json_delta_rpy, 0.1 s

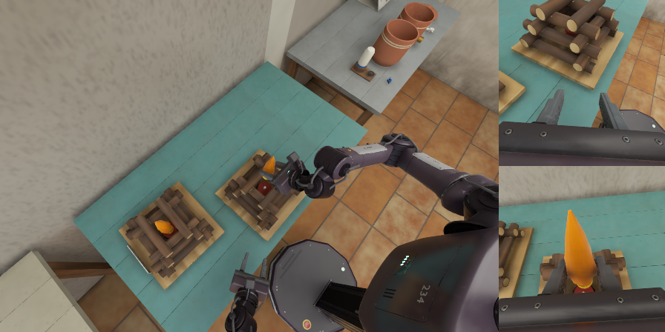R 546 -74 228, 77 1 -64, 1 -100 -1, 40. L 383 168 119, 34 -73 -60, -91 -42 0, 52. Base. Camera 422 221 964, 22 -32 -92, -75 -66 5

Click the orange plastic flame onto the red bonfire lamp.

{"right": {"position": {"x": -3.8, "y": 2.0, "z": 0.0}, "grip": 0.28}}
